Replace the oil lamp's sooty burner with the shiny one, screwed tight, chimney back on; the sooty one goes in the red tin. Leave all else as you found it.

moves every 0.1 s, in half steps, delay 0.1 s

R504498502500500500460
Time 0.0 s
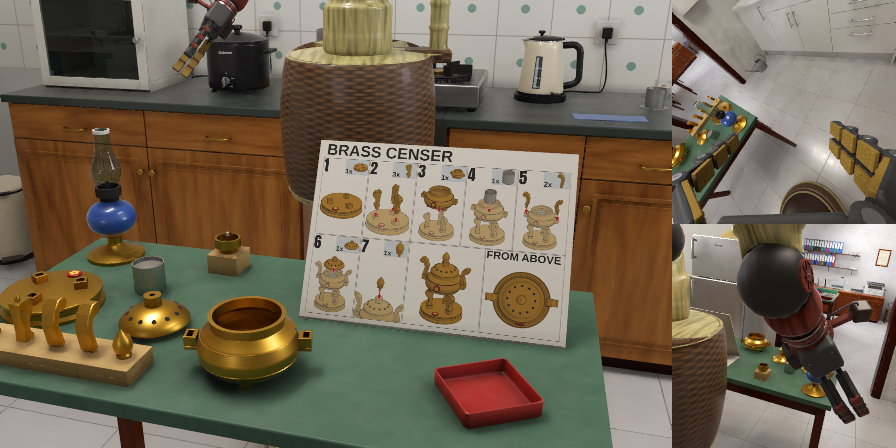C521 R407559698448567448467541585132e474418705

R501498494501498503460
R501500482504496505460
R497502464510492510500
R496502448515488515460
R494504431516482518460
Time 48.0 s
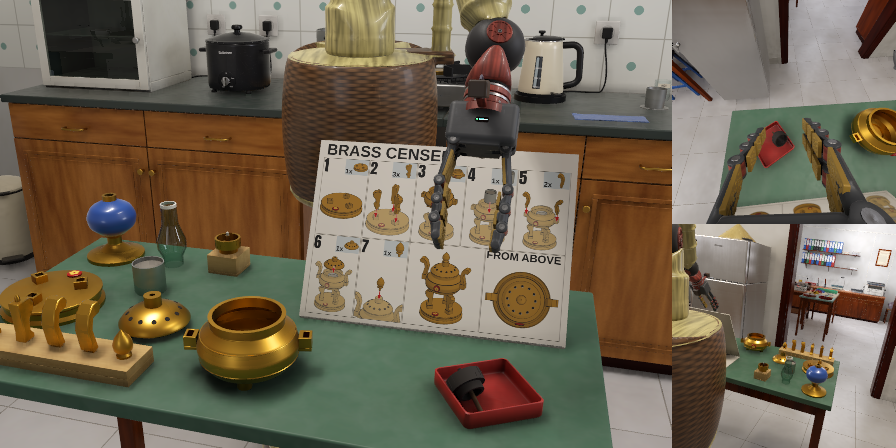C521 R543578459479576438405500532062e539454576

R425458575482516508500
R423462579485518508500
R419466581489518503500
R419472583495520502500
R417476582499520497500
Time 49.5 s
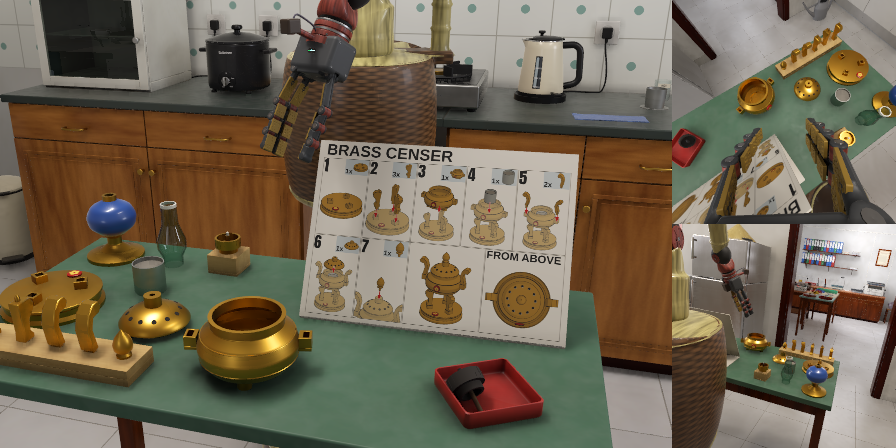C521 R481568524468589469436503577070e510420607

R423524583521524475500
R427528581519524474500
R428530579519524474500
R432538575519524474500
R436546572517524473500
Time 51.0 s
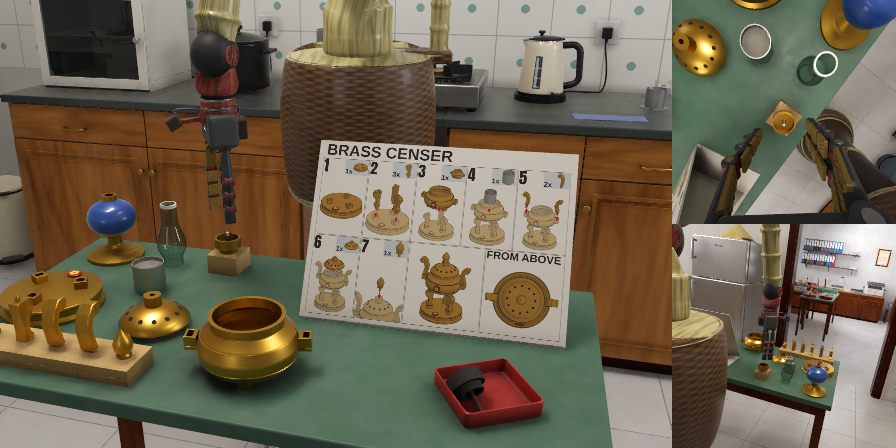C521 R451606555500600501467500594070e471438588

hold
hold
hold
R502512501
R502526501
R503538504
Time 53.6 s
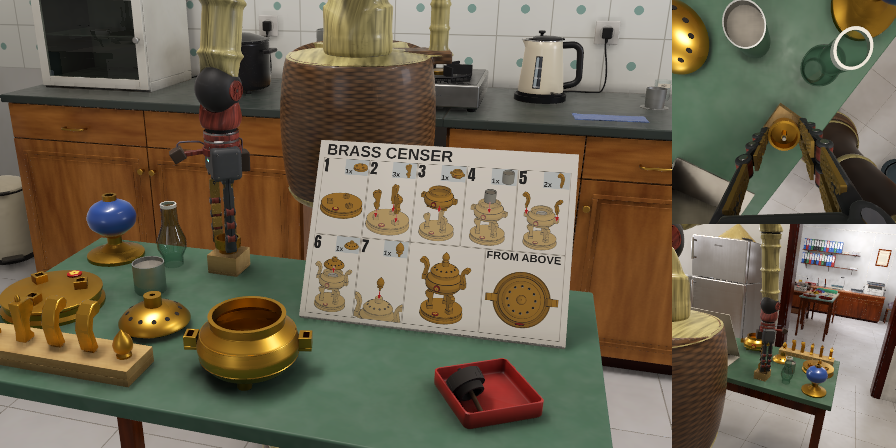C521 R451620555499600500467500594046e468450582

R502466501
R502454501
R502452501
R501460503
R501472503
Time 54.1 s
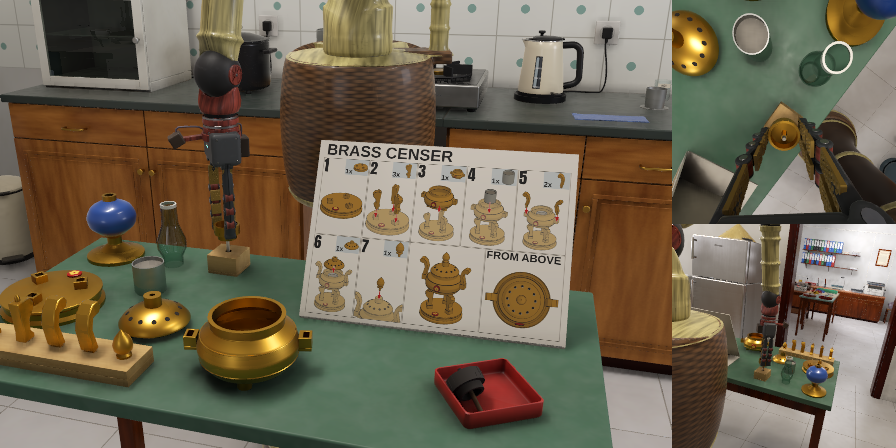C521 R451612555499600500467500594046e470443585

R502484501
hold
hold
hold
R501480503
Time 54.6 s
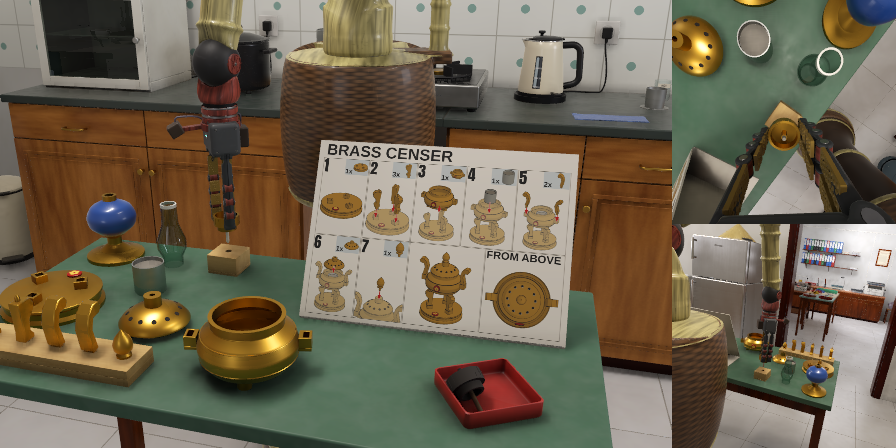C521 R451608555499600500467500594046e470440587

R501462503
R496438503
R490422506501500498500
R472408510
R454408518
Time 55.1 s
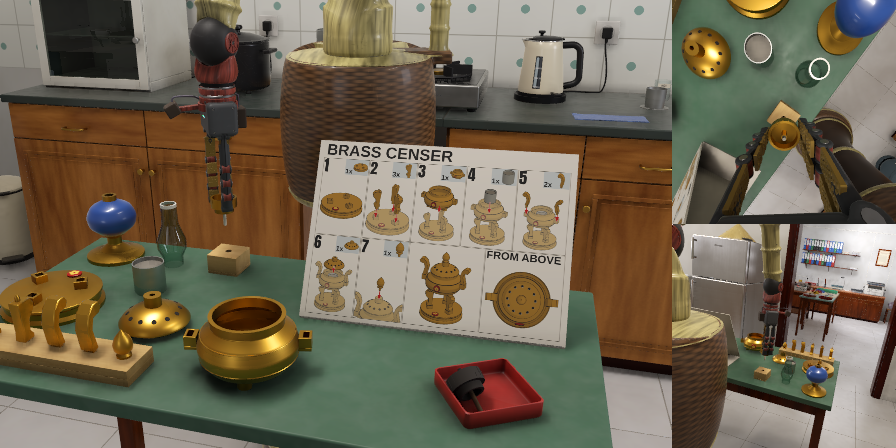C521 R450597555499600500467500594046e473432593

R429422523500498500500
R410444528
R399468532500496500500
R395482534
R394494536502496501500
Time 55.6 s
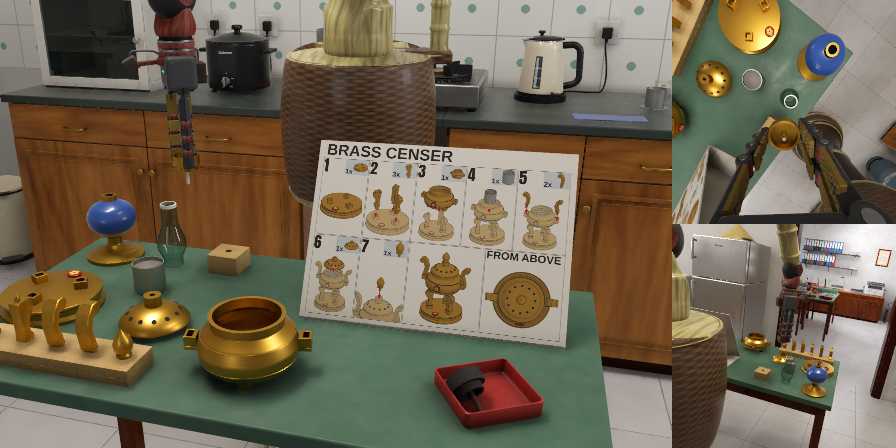C521 R428580561501600499465501594046e465423607

R395496534
R398498533501498503500
R403496532499496502500
R416500529
R428504524501498503500
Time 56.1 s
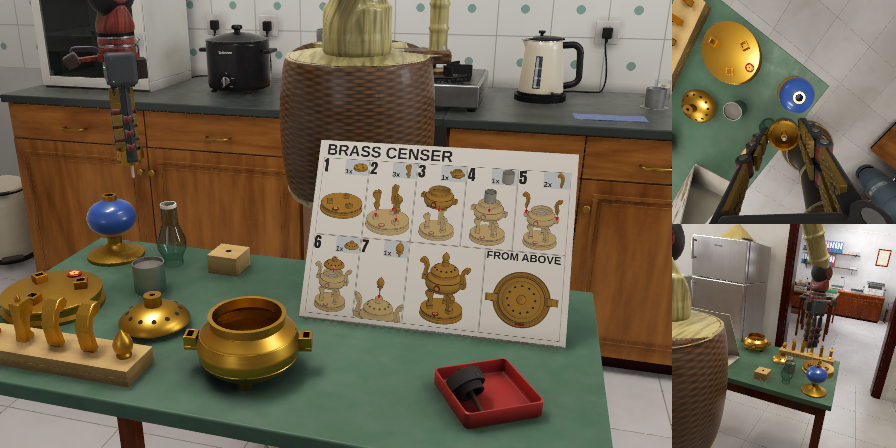C521 R401580570501600500462501592046e451429613

R453518515
R477530508
R494532506
R501524503
R502510501
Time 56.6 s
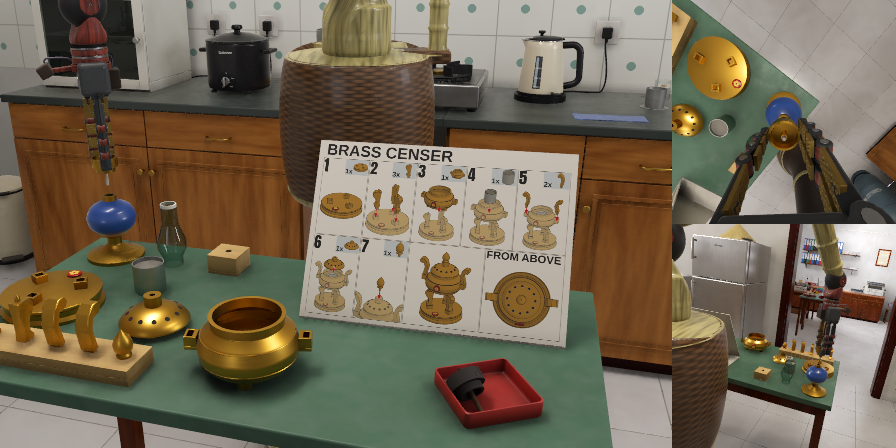C521 R392586572500600500461500592046e446435612

hold
hold
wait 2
R504508502
R504522502
R504530502
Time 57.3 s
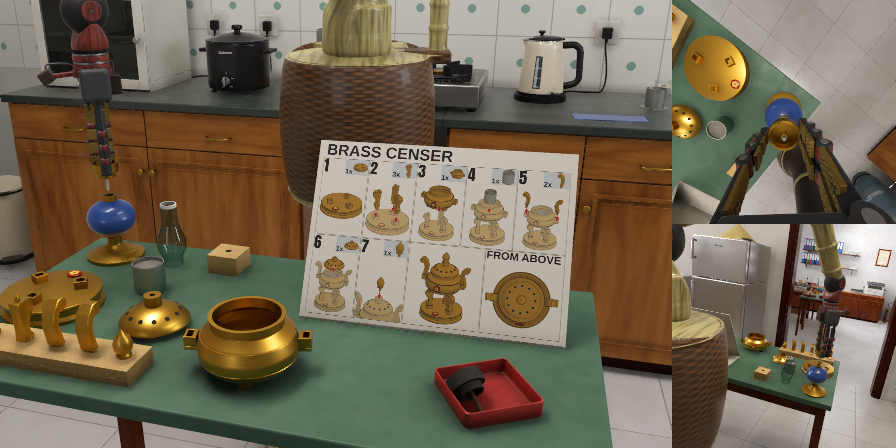C521 R392589572500600500462500592046e445437611

R504530502
R503524504
R503518504
hold
hold
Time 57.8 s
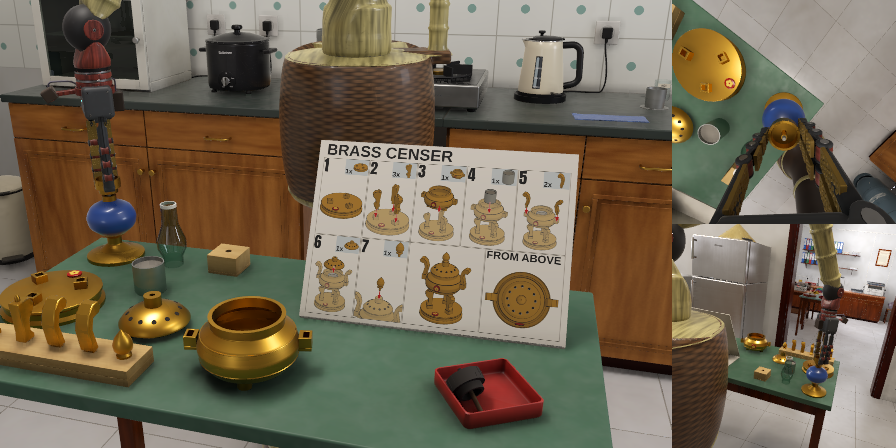C521 R392596572500600500461500592046e443442610

hold
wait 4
R504498502
R504500502
hold
R502500501
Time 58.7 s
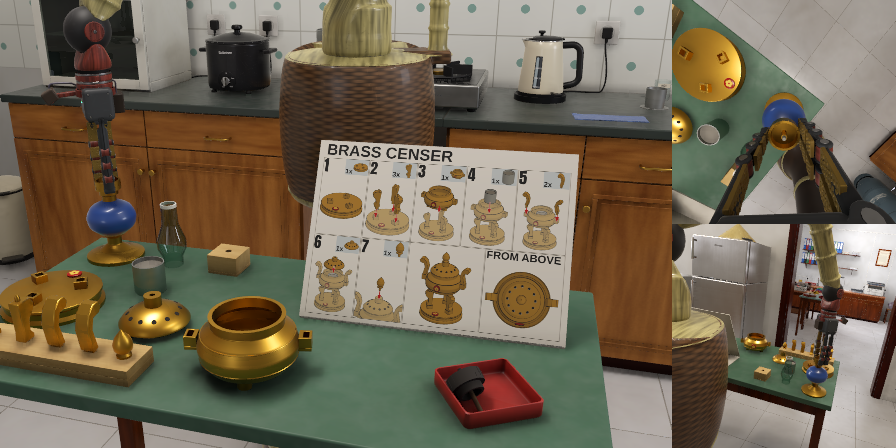C521 R392596572500600500462500592046e443442610

R502502501
R501502503
R501502503
R503502504
R504502502
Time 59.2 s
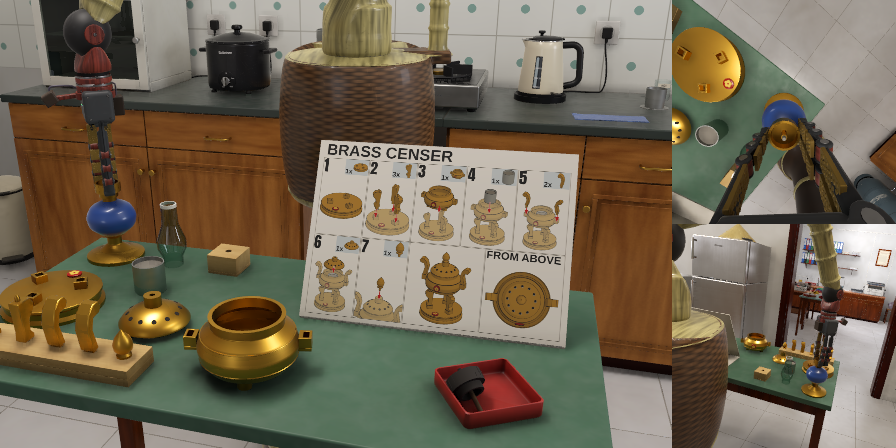C521 R392597572500600500462500592046e442442609

R502500501
hold
hold
R502500501500546500500
R502500501500592500500
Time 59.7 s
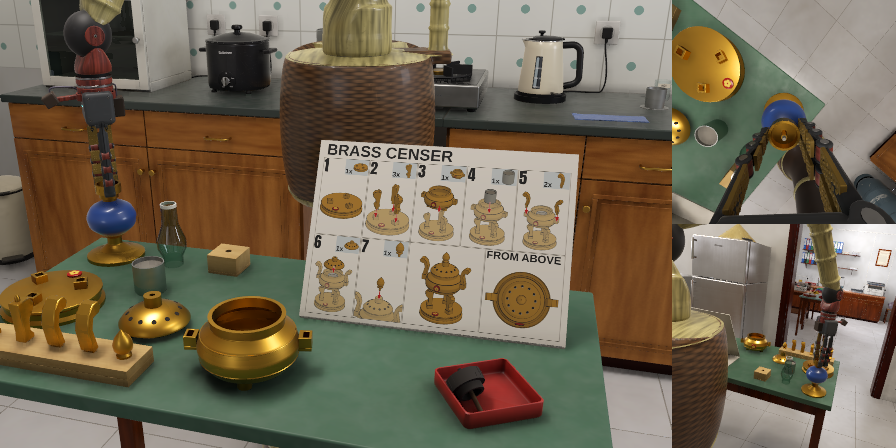C521 R392598572500600500464500593046e442443609

R504500502500614500500
R504500502500616500500
R504500502500616500500
R504500502500616500500
R504500502500618500500
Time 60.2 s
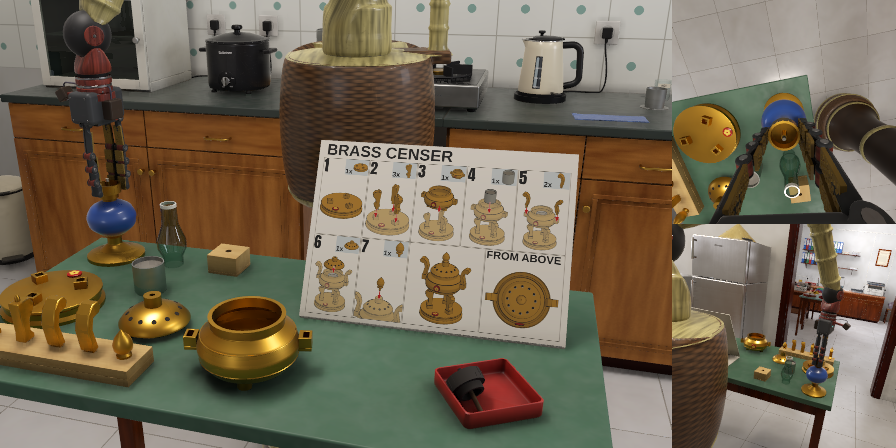C521 R392598572500600500560500580046e442443609

R504500502502618501500
R504500502502616501500
R504500502500616500500
R504500502500616500500
R504500502500616500500
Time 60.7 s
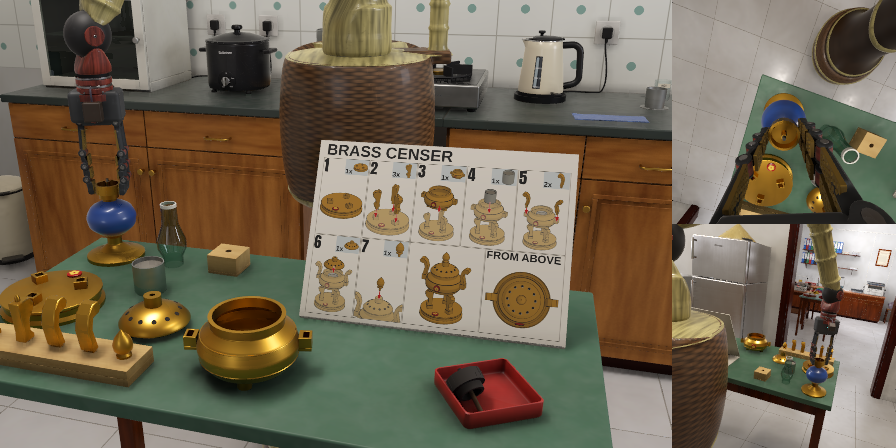C521 R392598572500600500599500488046e442443609

R504500502500616500500
R504500502500618500500
R504500502502618501500
R504500502502616501500
R504500502502616501500
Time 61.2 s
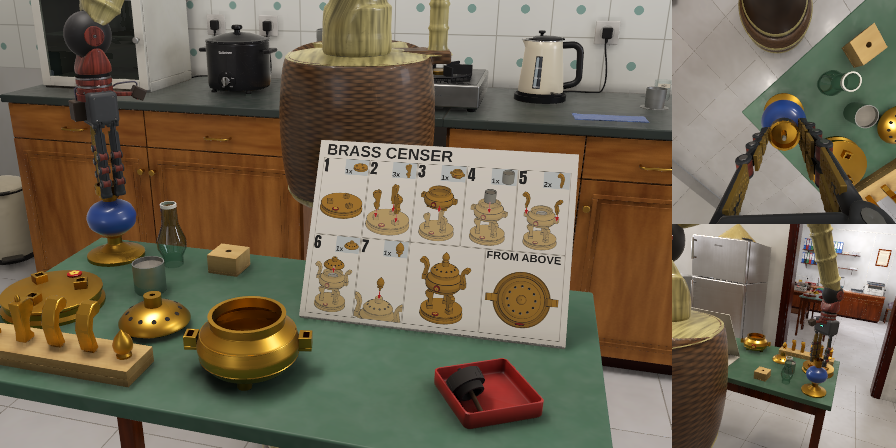C521 R392598572500600500540500408046e442443610

R504500502502616501500
R504500502502616501500
R504500502502616501500
R504500502503616499500
R502500501501616498500
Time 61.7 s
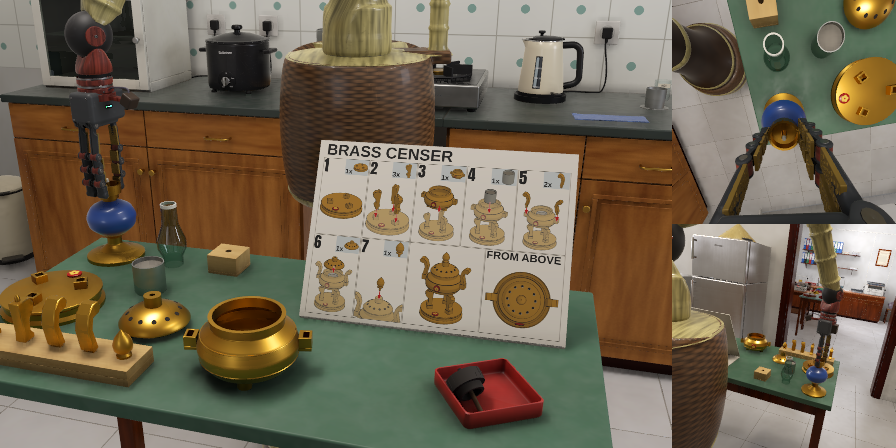C521 R392598572499600500441499420046e442443610

R502500501501616498500
R502500501501616498500
R504500502500616500500
R504500502500616500500
R502500501501616498500
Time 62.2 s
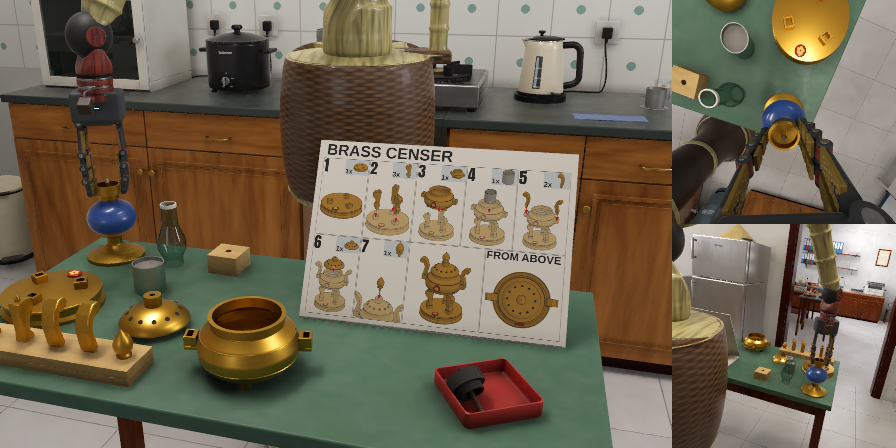C521 R392598572499600500401499511046e443444610

R502500501500608500500
R502500501500570500500
hold
hold
hold
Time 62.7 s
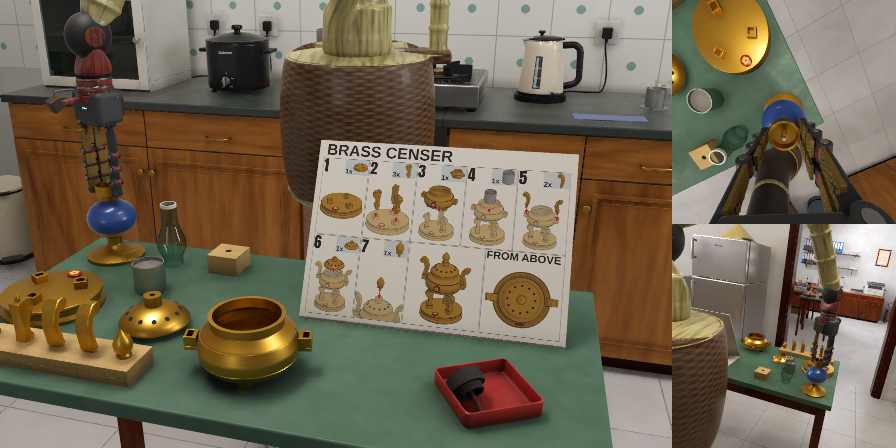C521 R392598572500600500426500567046e442444610

R502496501
hold
hold
hold
R504496502
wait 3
R504498502500502500512
R502498501
hold
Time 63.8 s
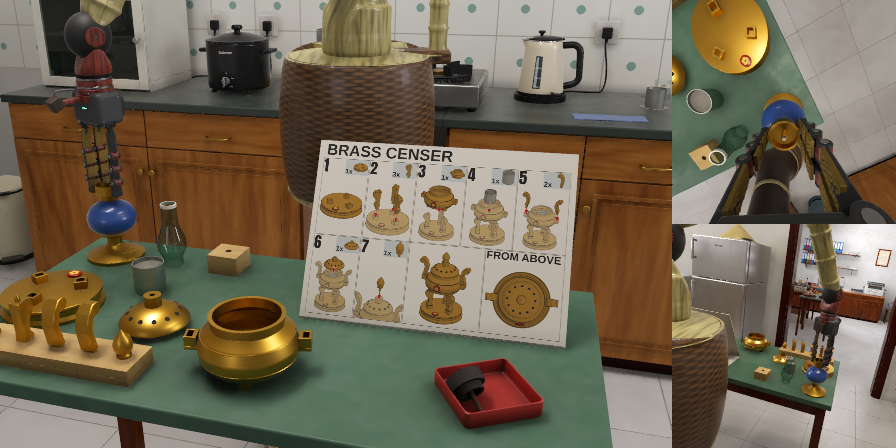C521 R392598572500600500426500567047e443444610

R502496501498492499500
R503496504498452499500
R502496505500410500500
R501498503500388500500
R502496501500386500500
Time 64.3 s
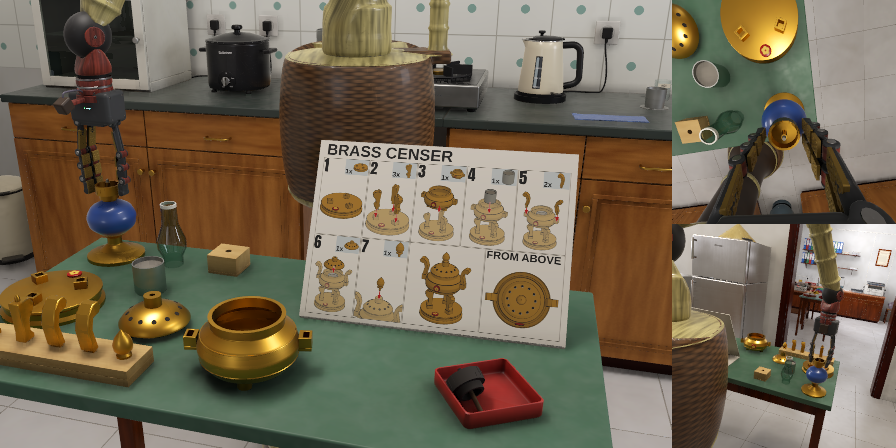C521 R392598572500600500402500520058e443444610

R502496501498386499500
R503496504498384499500
R503496504498384499500
R503498504500384500500
R502498501500384500500
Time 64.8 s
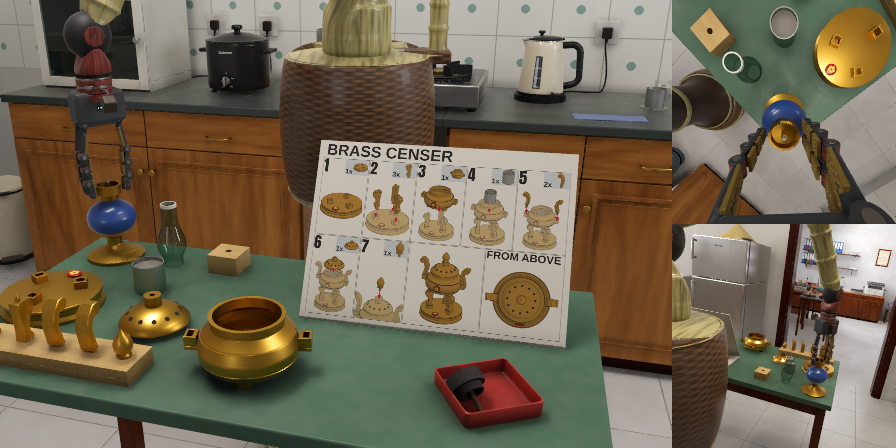C521 R392598572500600500433500426058e443444610

R502498501500384500500
R504496502498386499500
R503496504498386499500
R503498504500384500500
R503498504500384500500
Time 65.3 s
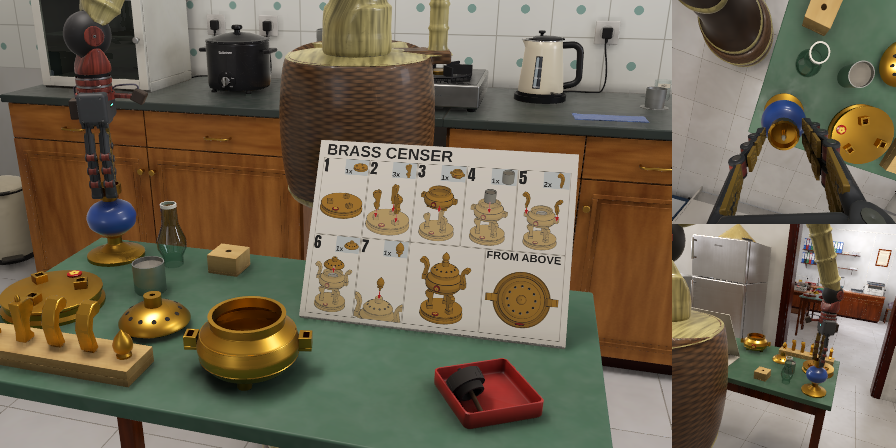C521 R392598572500600500521500402058e443444610

R504498502500384500500
R502496501498386499500
R502496501498386499500
R501496503500384500500
R501498503499384502500
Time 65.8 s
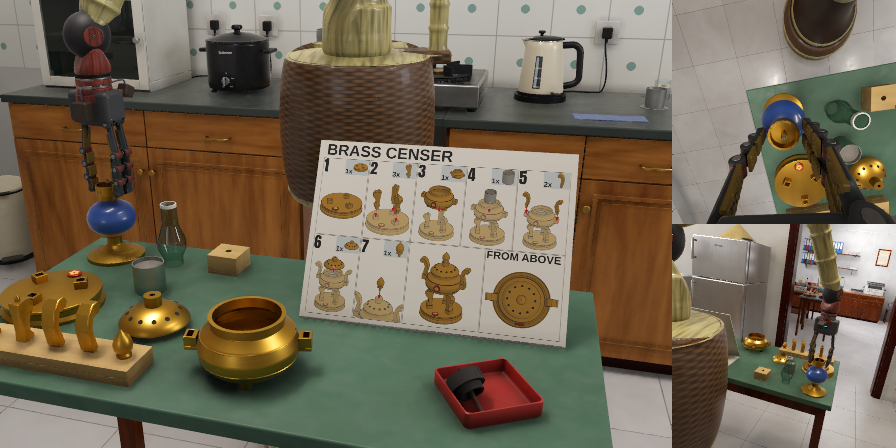C521 R392598572500600500598500479058e443444610

R502498501497384501500
R504498502498386499500
R503496504500386500500
R501496503500384500500
R502496501500384500500
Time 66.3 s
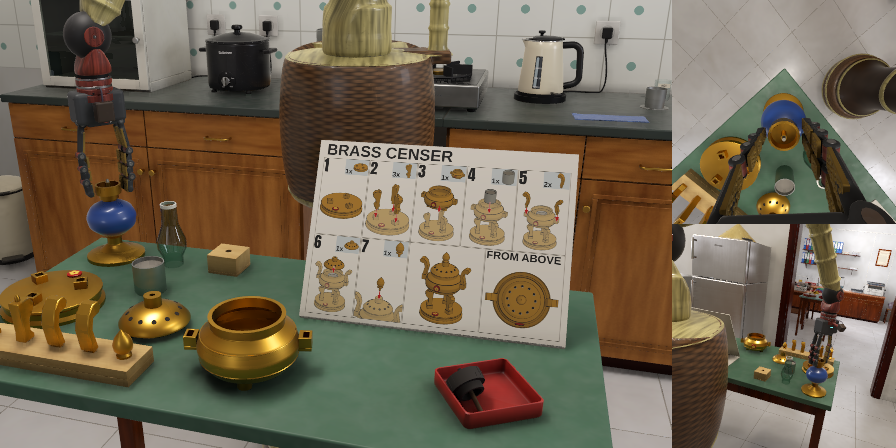C521 R392598572500600500567500574058e443444610

R504498502500384500500
R504498502497384501500
R502496501498386499500
R501496503500394500500
R502496501500430500500
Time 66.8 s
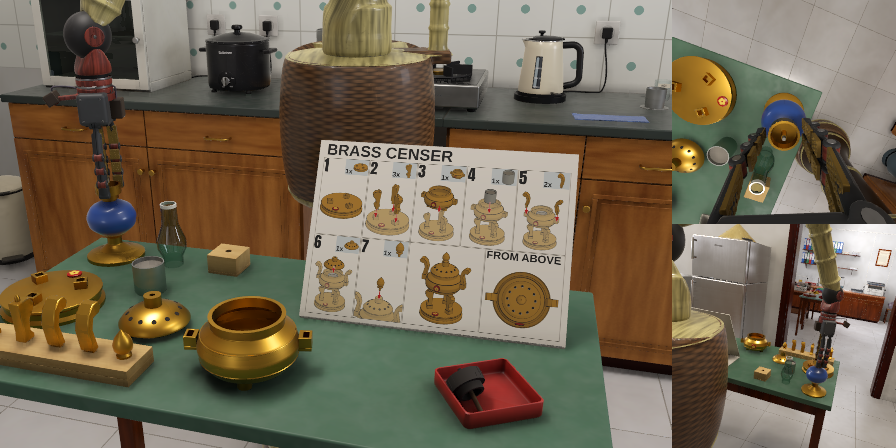C521 R391598572500600500472500596058e443444610

hold
hold
R503496504500500500480
hold
hold
